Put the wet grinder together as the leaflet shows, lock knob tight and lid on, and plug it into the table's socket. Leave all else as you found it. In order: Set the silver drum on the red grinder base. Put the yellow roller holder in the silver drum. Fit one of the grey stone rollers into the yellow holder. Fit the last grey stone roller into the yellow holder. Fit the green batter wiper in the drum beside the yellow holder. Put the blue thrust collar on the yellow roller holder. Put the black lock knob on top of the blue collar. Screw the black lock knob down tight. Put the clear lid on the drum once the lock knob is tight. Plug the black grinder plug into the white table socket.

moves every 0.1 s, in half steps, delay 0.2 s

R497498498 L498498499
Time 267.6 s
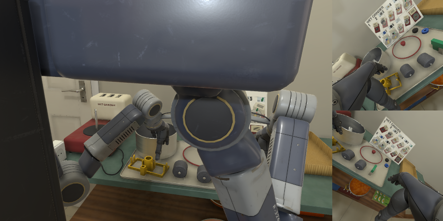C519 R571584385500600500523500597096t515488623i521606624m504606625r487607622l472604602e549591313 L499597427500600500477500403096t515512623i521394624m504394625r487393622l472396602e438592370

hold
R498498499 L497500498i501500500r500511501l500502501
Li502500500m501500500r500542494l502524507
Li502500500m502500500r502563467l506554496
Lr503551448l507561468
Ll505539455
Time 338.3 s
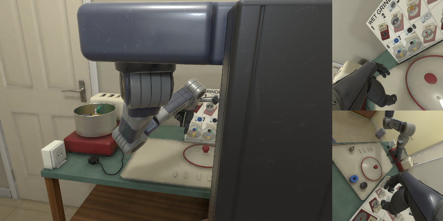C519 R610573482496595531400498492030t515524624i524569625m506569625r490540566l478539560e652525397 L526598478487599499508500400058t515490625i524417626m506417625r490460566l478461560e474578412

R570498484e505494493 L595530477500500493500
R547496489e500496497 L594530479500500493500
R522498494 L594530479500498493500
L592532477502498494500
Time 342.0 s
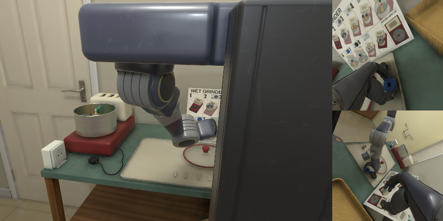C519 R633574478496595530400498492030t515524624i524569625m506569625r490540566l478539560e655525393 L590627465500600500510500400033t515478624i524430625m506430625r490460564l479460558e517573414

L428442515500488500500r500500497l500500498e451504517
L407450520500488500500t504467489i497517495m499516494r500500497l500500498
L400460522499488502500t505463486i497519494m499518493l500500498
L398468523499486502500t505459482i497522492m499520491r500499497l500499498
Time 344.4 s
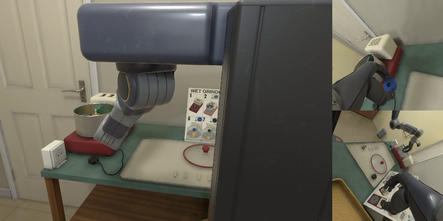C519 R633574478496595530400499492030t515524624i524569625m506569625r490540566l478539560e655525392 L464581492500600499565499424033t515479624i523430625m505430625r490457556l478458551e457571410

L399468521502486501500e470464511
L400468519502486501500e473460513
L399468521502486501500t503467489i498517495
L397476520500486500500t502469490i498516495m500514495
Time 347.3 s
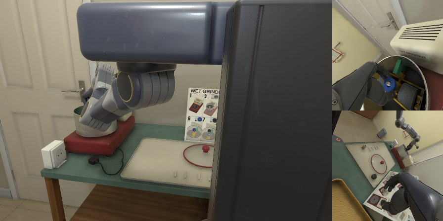C519 R632573478496595530400499492030t515524624i524569625m506569625r490540566l478539560e655525392 L414588503501600501582500443033t515478624i523430625m506430625r490457556l478458551e447559413

hold
Lt502476494i499513497m500511497
Lt500492499i500504499m500504499
Lt500501500i500499500m500499500
Lt500502500i499497500m500498500
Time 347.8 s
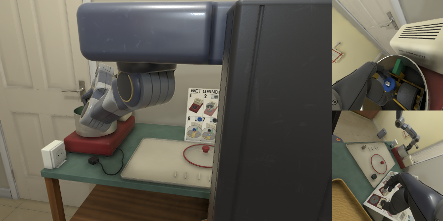C519 R632573478496595530400499492030t515524624i524569625m506569625r490540566l478539560e655525392 L414588503501600501582500443034t515479624i523430625m506430625r490457556l478458551e447559413

Lt500502500i499496500m500497500
Lt500503500i500496500m500496500
Lt500510500i500489500m500488500r500502504l500502504
Li501490500m500490500l500501503
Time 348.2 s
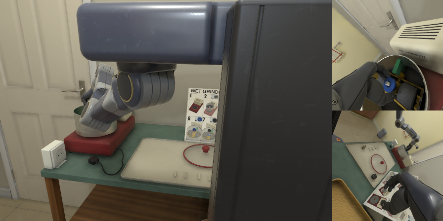C519 R632574478496595530400499492030t515524624i524569625m506569625r490540566l478539560e655525392 L414588503501600501582500443039t515482624i523427626m506427625r490457556l478458551e447559413

Lt500506500r500502507l501502506
Lr500500504l501500503
Lr500500502l500500503
Lr500500502l500500502
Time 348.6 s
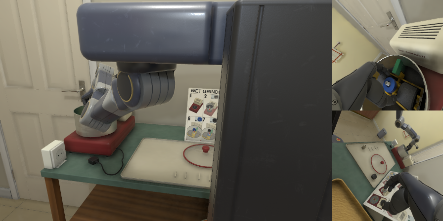C519 R632573478496595530400499492030t515524624i524569625m506569625r490540566l478539560e655525392 L414588503501600501582500443059t515491624i524416626m506416625r490459561l478460556e447559413

hold
Lr500500502
L501494498r500500502l501500501
L501476498
L502454497r500501501
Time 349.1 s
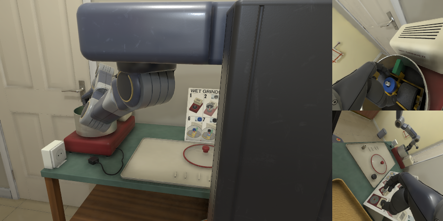C519 R632573478496595530400499492030t515524624i524569625m506569625r490540566l478539560e655525392 L414588503501600501582500443060t515491624i524416626m506416625r490459564l478460558e447559413

L515436493500506500500l500501501
L532432493500512500500
L560450489500514500500
L586474486500516500500
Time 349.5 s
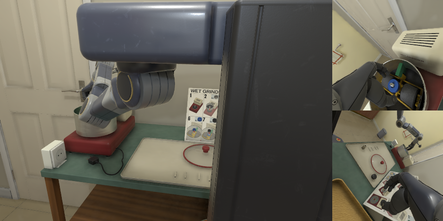C519 R632573478496595530400499492030t515524624i524569625m506569625r490540566l478539560e655525392 L416577503501600501581500441060t515491624i524416626m506416625r490460566l479461560e446557414

L602498484500518500500e515526496
L605512484498518499500
L605520484498518499500
L605522484500518500500
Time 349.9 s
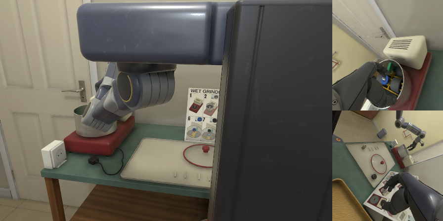C519 R632574478496595530400499492030t515524624i524569625m506569625r490540566l478539560e655525392 L436573501500600501573500431060t515491624i524416626m506416625r490460566l479461560e448560413

L603524483500520500500
L602522484498520499500e526522499
L602522484498518499500e525516503
L602522484500518500500e529518504
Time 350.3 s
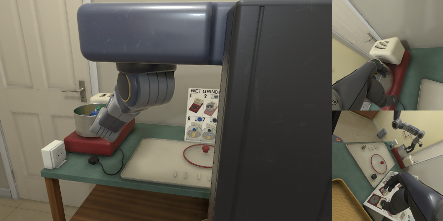C519 R633573478496595530400499492030t515524624i524569625m506569625r490540566l478539560e655525392 L462579498500600500560500420060t515491624i524416626m506416625r490460566l479461560e456568412

L605522484500518500500e533516506
L605522484500518500500
L602524484498518499500
L602524484498520499500
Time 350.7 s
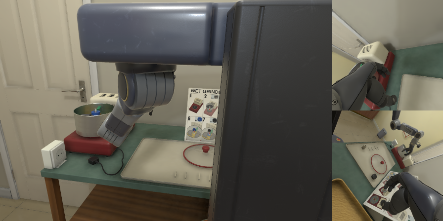C519 R633573478496595530400499492030t515524624i524569625m506569625r490540566l478539560e655525392 L485584495500600500549500413060t515491624i524416626m506416625r490460566l479461560e462572413

L602522484500520500500
L602522484501518498500e533502512
L602522484501518498500e534498514
L600522483500518500500e538498515
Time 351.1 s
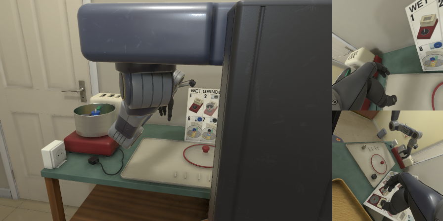C519 R633573478496595530400499492030t515524624i524569625m506569625r490540566l478539560e655525392 L508589492500600500536500407060t515491624i524416626m506416625r490460566l479461560e470574415

L600522483500518500500
L602522484501518498500
L602522484500518500500
L602522484500518500500
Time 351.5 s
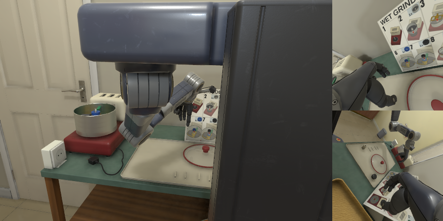C519 R633574478496595530400499492030t515524624i524569625m506569625r490540566l478539560e655525392 L531595490500600500522500403060t515491624i524416626m506416625r490460566l479461560e480574418

L602522484501520498500e549486518
L602522484501520498500e550484516
L600522483501518498500e557482514
L600522483500518500500
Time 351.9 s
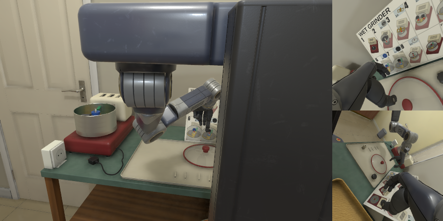C519 R633574478496595530400498492030t515524624i524569625m506569625r490540566l478539560e655525392 L551599487500600500510500400060t515491624i524416626m506416625r490460566l479461560e488572421

L599526485500518500500
L596532485501518498500
L586542486500518497500
L573550488500516497500
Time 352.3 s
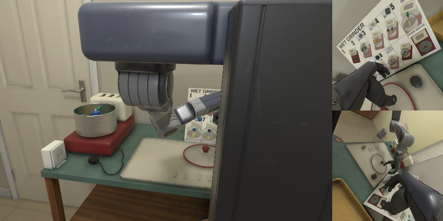C519 R633574478496595530400498492030t515524624i524569625m506569625r490540566l478539560e655525392 L577606484499600500494500400060t515491624i524416626m506416625r490460566l479461560e505567423

L545548493501512498500
L518540496501510498500
L502522497
hold
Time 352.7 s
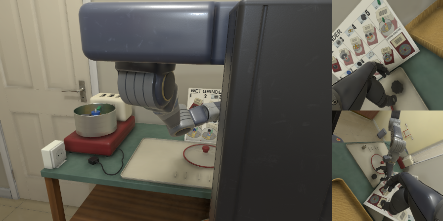C519 R633574478496595530400498492030t515524624i524569625m506569625r490540566l478539560e655525392 L588616483499600500485499401060t515491624i524416626m506416625r490460566l479461560e512566422

hold
hold
hold
hold
L496498499
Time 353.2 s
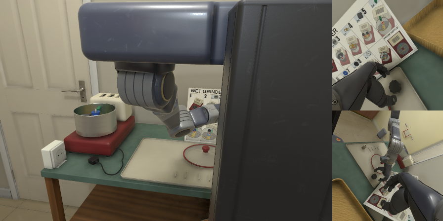C519 R633574478496595531400498492030t515524624i524569625m506569625r490540566l478539560e655525392 L588618483500600500484500401060t515491624i524416626m506416625r490460566l479461560e512567421

hold
hold
hold
L497512498t500495500i500505500m501505500
L496524499
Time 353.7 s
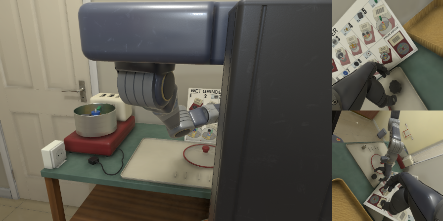C519 R633574478496595530400498492030t515524624i524569625m506569625r490540566l478539560e655525392 L588618483500600500484500401060t515491624i524416626m506416625r490460566l479461560e512567421

L497530498t500495500i500505500m500505500
L497532498t500496500i500505500m500505500
L497530498502500501500t500496500i500505500m500505500
L497522498t500496500i500505500m500505500e503498502
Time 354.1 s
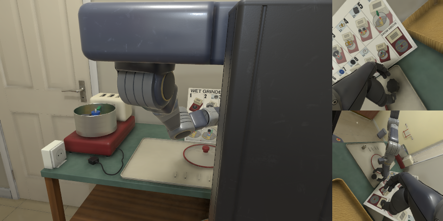C519 R633574478496595530400498492030t515524624i524569625m506569625r490540566l478539560e655525392 L588623483500600499483499401049t515486624i524421626m506421625r490460566l479461560e513568420

L497512498t500496500i500506500m500505500e500496503
Lt500496500i500506500m500505500
Lt500496500i500506500m500505500
L497498498t500501500i500501500m500505500
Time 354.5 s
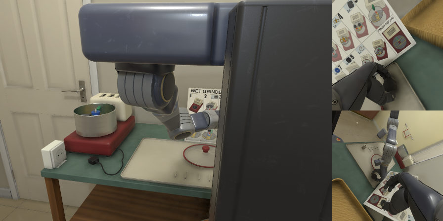C519 R633574478496595530400498492030t515524624i524569625m506569625r490540566l478539560e655526392 L588627483500600500483500401039t515481624i524428626m506428625r490460566l479461560e513569420

Lt501483497i499508498m500507498r500500499l500499499
L497496498t503466489i498516495m499513494r500500497l501500497
L497480498t505453481i497523492m499519491
L498460499r500500497l501500497
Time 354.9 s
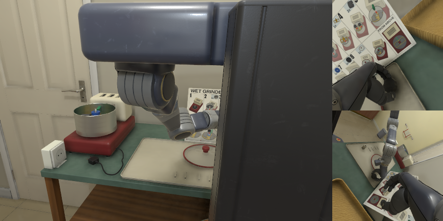C519 R633574478496595531400498492030t515524624i524569625m506569625r490540566l478539560e655525392 L588627483500600500484500401035t515481624i524431626m506431625r490460565l478461559e513569420

L498440499i497525491m499521491r500500497l501500497
L497432498t506456481
L498440499r500500497l500500498
L498458499r500500497l500500498
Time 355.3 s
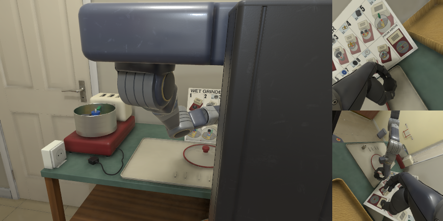C519 R633574478496595530400498492030t515524624i524569625m506569625r490540566l478539560e655525392 L588618483500600500483500401033t514478624i524431625m505431625r490460561l479461555e512568421

L497478498
Lr500499498l500499498
hold
L498498499
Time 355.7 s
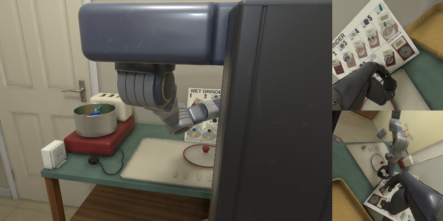C519 R633574478496595530400498492030t515524624i524569625m506569625r490540566l478539560e655525392 L588610483500600500483500401032t515478624i524431625m505431625r491460558l479461553e511566422

Lr499499499l500499499
B500505500
B500513500
Lr500498499l500499499 B500522499
B500531499
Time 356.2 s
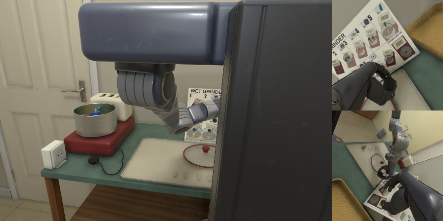C519 R632574478496595531400498492030t515524624i524569625m506569625r490540566l478539560e655525393 L587610483499600500483500401032t515478624i524431625m505431625r490459557l478459551e511566423

B500539499
B500546499
B500553499
B500558499
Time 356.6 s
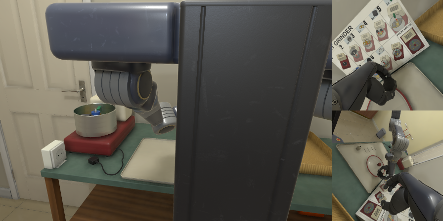C519 R617574480496595530400498492030t515524624i524569625m506569625r490540566l478539560e642525394 L572610485500600500483500401032t515478624i524431625m505431625r490457556l478458551e498566425

B500562499
B500565498
B500567498
Lt505456480 B500568499
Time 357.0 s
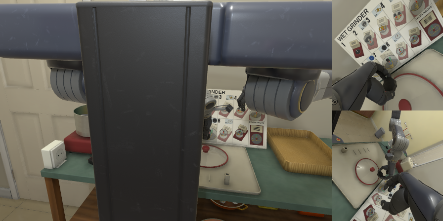C519 R588574485496595531400498493030t515524624i524569625m506569625r490540566l478539560e610525399 L543610490499600500483500401032t515478624i524431625m505431625r490457556l478458551e467566430

B500568499
B500567498
B500564498
B500559499
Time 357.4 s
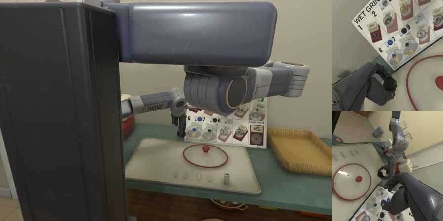C519 R559574489497595531400499493030t515524624i524569625m506569625r490540566l478539560e581525403 L514610495500600500482500402032t514478624i524430625m505431625r490457556l478458551e437566435

B501554499
B501548499
B500541499
B500533499
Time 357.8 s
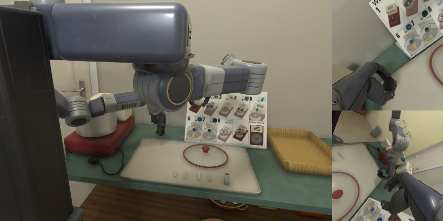C519 R538573493497595531400499494030t515524624i524569625m506569625r490540566l478539560e562525406 L493610498500600500482500402032t514478624i524430625m505431625r490457556l478458551e419566439

B500525499
B500516500
B500507500
hold
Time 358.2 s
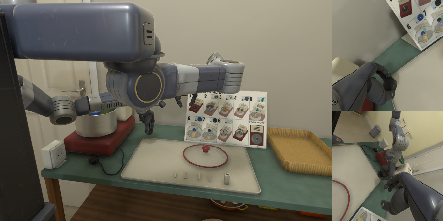C519 R524573495497595531400499494030t515524624i524569625m506569625r490540566l478539560e546525409 L479610501500600500482500402032t514478624i524430625m505431625r490457556l478458551e402566442

hold
hold
hold
hold
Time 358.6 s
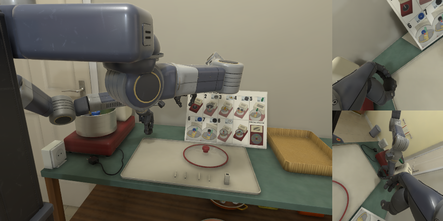C519 R525574495497595531400498494030t515524624i524569625m506569625r490540566l478539560e546525409 L480611501499600500482500402032t514478624i524430625m505431625r490457556l478458551e402566442

hold
hold
hold
L500498497t504456481i497526491m501521491
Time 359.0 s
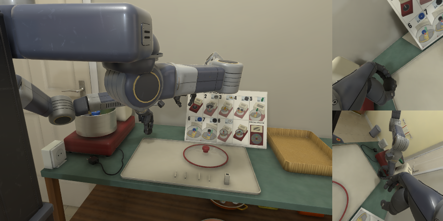C519 R524573495497595531400499494030t515524624i524569625m506569625r490540566l478539560e546525409 L479610501500600500482500402032t514478624i524430625m505431625r490457556l478458551e402566442

L497498498
R498500496500506500500
R500504493498514499500
R505510489496520499500
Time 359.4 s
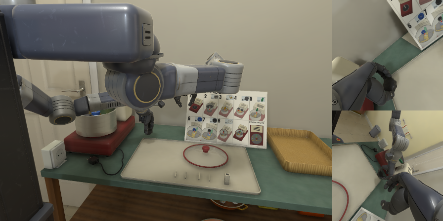C519 R525574495497595530400498496030t515524624i524569625m506569625r490540566l478539560e546526408 L479610501500600500482500402032t512478624i525431625m508431625r490457556l478458551e402566442

R510514485494526501500 Lt509456481
R512514484494532501500
R512514484496534499500e519498467
R510516485494534501500
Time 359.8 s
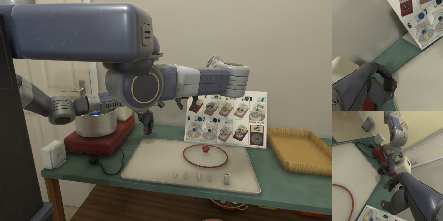C519 R527577493502596527401498512030t515524624i524569625m506569625r490540566l478539560e549527404 L479610501500600500482500402032t512478624i525431625m508430625r490457556l478458551e402566442

R512516487494534501500
R513516485496534502500
R513516485496534502500 Lt509456481
R513516485495534504500
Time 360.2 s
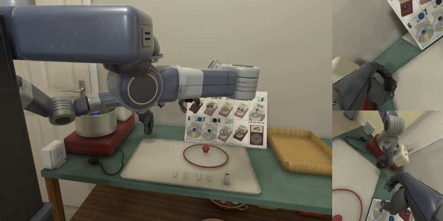C519 R530580490508597522407499538030t515524624i524569625m506569625r490540566l478539560e553527396 L479610501500600500482500402032t513478624i525431625m508431625r490457556l478458551e402566442

R510516485495534504500e508492479
R512516484496534502500
R513516485496534502500
R513516485495534504500
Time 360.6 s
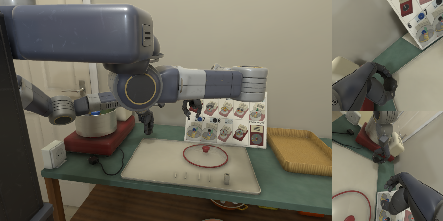C519 R534585487510598516420499561030t515524624i524569625m506569625r490540566l478539560e555526390 L480610501500600500482500402032t515478624i525431626m508431625r490457556l478458551e402566442

R513516485495534504500
R515516486497534505500e504486488 Lt508455480i495526490
R513516485497534505500e503480490
R513516485498534503500e503482490
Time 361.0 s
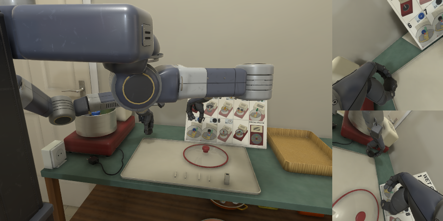C519 R537589484511599509439499579030t515524624i524569625m506569625r490540566l478539560e557524385 L479610501500600500482500402033t515479624i525431626m508431625r490457556l478458551e402566442

R513516485498534503500e501482491
R513516485498534506500e500478497
R513516485498534506500
R515514486498534506500
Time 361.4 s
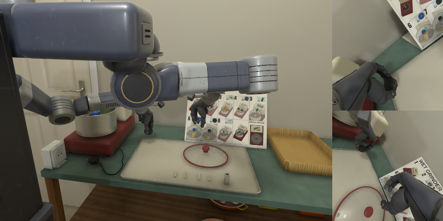C519 R541593481509600504462500592030t515524624i524569625m506569625r490540566l478539560e558520382 L479611501499600500482500402033t518479624i524431626m507432625r490457556l478458551e402565442

R515516486498534506500
R514516483499534504500 Lt503455480m498519491
R512516484499534504500
R510516485499532504500e490466520
